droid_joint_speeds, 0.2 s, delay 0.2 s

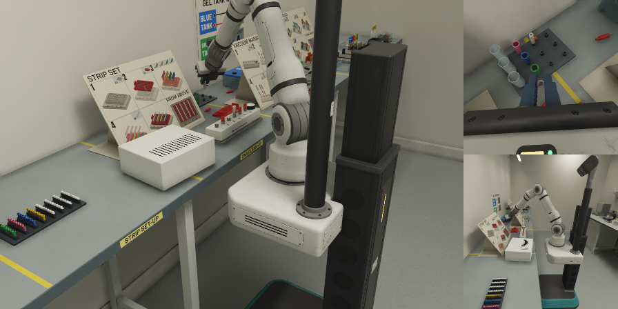R joints 30 29 106 -128 -1 -50, 648 -330 972, 62 -33 -71, -50 -87 -3, 11. Torso joints 458. Base. Camera -444 1002 1463, 53 -73 -43, -82 -58 -2

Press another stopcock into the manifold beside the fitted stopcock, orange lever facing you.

[-0.40, -0.30, 0.49, 1.44, 0.80, -0.50, 1.00, 0.000, 0.000, 0.000, 0.00]
